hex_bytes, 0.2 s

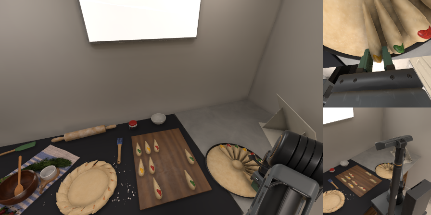R 472 704 385, 0 100 -1, 95 0 30, 27. Base. Camera 739, 0 54 84, 100 0 0

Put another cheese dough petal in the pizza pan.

8017FD8678057FC81B8CC800800800
